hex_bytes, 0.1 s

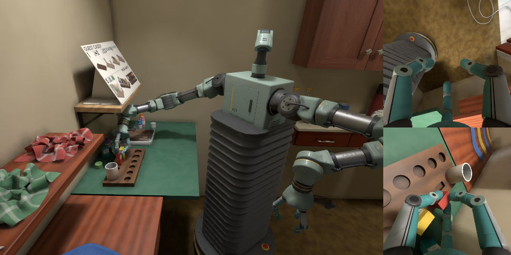R -368 608 961, 1 64 -77, -85 -40 -34, 17, tips 0 -19 147, 11 7 144, -16 9 147. L 373 607 538, 0 100 0, 8 0 -100, 60, tips 0 38 146, 33 -19 146, -33 -19 146. Base. Camera 1511, 2 43 90, 100 -4 0

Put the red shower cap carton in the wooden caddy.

7FA7F580C800800800FC6800800800800800800800800800800800800800800800943800800800800800800800800800800800800
